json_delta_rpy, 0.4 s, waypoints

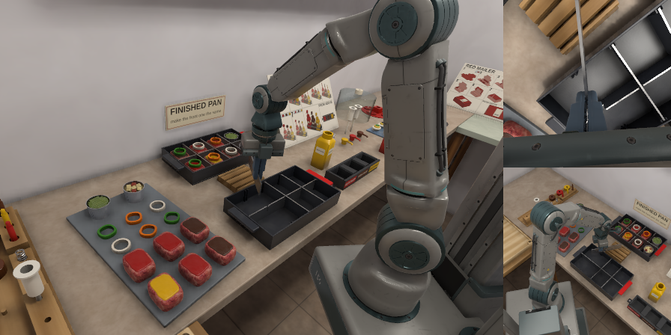R 293 -327 112, 1 -1 -100, -100 -3 0, 2. Base. Camera 473 369 578, -19 -83 -53, -98 15 12

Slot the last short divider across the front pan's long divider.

{"arm": {"position": {"x": -38.5, "y": 69.6, "z": -3.0}, "rotation": {"roll": 0.5, "pitch": 0.5, "yaw": 26.1}, "grip": 0.00}}
